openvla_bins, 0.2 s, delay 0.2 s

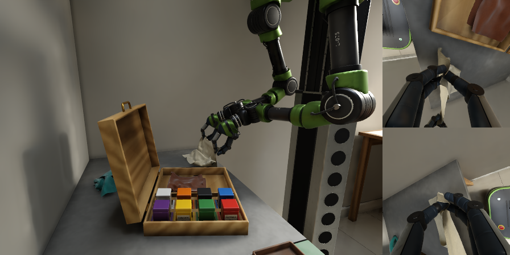R 79 57 1126, -43 77 47, 90 41 15, 0, tips 0 -5 146, 12 5 148, -12 5 147. L 118 105 917, -39 86 31, -91 -31 -28, 0, tips 0 3 146, 12 -8 147, -12 -6 147. Base. Camera 399, 0 -98 -22

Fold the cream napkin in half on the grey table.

123 118 125 129 130 126 0 128 128 128 128 127 128 128 127 127 119 118 125 130 132 127 0 128 128 128 128 128 128 128 128 128 128 128 128
